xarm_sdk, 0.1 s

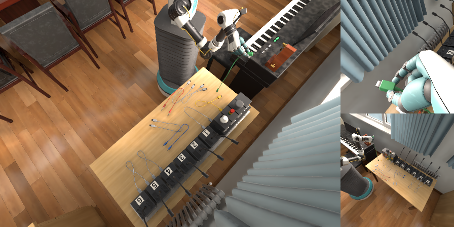R 529 -352 467, 86 8 -50, 9 -100 1, 4, tips 18 34 124, 18 61 125, 7 45 63, -10 43 56, -22 42 51. Base. Camera 423 -1104 1199, -15 31 -94, 90 44 0
arm.set_servo_cartesian([529.1, -351.7, 467.1, 179.3, -60.1, 5.8])
arm.set_gripper_position(35)
arm.move_thumb(17.6, 33.9, 123.8)
arm.move_index(17.5, 61.1, 125.1)
arm.move_middle(6.8, 44.7, 63.2)
arm.move_ring(-10.2, 42.6, 55.6)
arm.move_little(-21.9, 41.8, 50.6)
base.move(0.0, 0.0, 0.0)

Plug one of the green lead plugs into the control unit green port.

arm.set_gripper_position(0)
arm.move_thumb(20.0, 53.2, 116.7)
arm.move_index(19.4, 41.4, 117.1)
arm.move_ring(-10.5, 42.5, 55.7)
arm.move_little(-21.5, 41.8, 50.5)
base.move(0.0, -0.1, 0.0)
